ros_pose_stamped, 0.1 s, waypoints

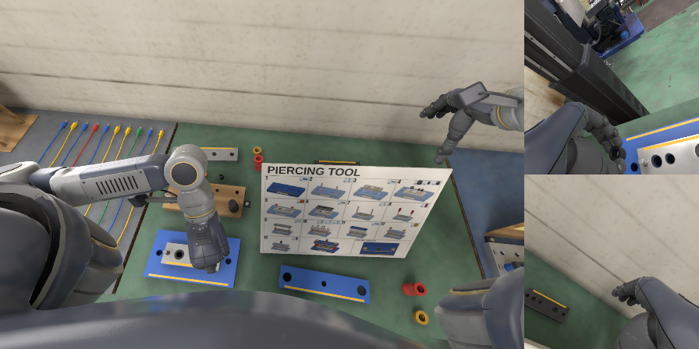R 432 -300 326, 0 0 -100, 100 0 0, 96, tips 15 -12 123, 21 106 124, 4 106 125, -13 107 122, -28 104 102. L 161 142 147, 0 -1 -100, 95 32 -1, 12, tips 15 -30 125, 24 -58 125, 6 -57 125, -10 -42 57, -22 -42 52. Base. Head 8 62. Camera 96 9 694, 46 7 -88, 14 -99 0
right_pose: {position: {x: 0.4316, y: -0.3000, z: 0.3258}, orientation: {x: -0.707, y: -0.707, z: 0.000, w: 0.001}}
right_gripper: {position: 0.0960}
right_thumb: {thumb_x: 0.0149, thumb_y: -0.0121, thumb_z: 0.1231}
right_index: {index_x: 0.0211, index_y: 0.1057, index_z: 0.1242}
right_middle: {middle_x: 0.0039, middle_y: 0.1063, middle_z: 0.1253}
right_ring: {ring_x: -0.0125, ring_y: 0.1067, ring_z: 0.1216}
right_little: {little_x: -0.0282, little_y: 0.1044, little_z: 0.1022}
left_pose: {position: {x: 0.1606, y: 0.1424, z: 0.1469}, orientation: {x: 0.583, y: 0.812, z: -0.004, w: 0.001}}
left_gripper: {position: 0.0124}
left_thumb: {thumb_x: 0.0154, thumb_y: -0.0299, thumb_z: 0.1248}
left_index: {index_x: 0.0236, index_y: -0.0575, index_z: 0.1252}
left_middle: {middle_x: 0.0064, middle_y: -0.0571, middle_z: 0.1254}
left_ring: {ring_x: -0.0104, ring_y: -0.0424, ring_z: 0.0565}
left_little: {little_x: -0.0220, little_y: -0.0416, little_z: 0.0516}
base: {forward: 0.0000, left: 0.0000, turn_left: 0.000}
head: {pan: 0.139, tilt: 1.081}

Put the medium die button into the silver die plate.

right_pose: {position: {x: 0.4319, y: -0.3001, z: 0.3257}, orientation: {x: -0.707, y: -0.707, z: 0.000, w: 0.001}}
left_pose: {position: {x: 0.1611, y: 0.1659, z: 0.1057}, orientation: {x: 0.587, y: 0.810, z: -0.002, w: -0.002}}
left_gripper: {position: 0.0000}
left_thumb: {thumb_x: 0.0155, thumb_y: -0.0397, thumb_z: 0.1225}
left_index: {index_x: 0.0229, index_y: -0.0539, index_z: 0.1239}
left_middle: {middle_x: 0.0060, middle_y: -0.0523, middle_z: 0.1229}
left_ring: {ring_x: -0.0098, ring_y: -0.0420, ring_z: 0.0569}
left_little: {little_x: -0.0217, little_y: -0.0416, little_z: 0.0515}
head: {pan: 0.137, tilt: 1.071}
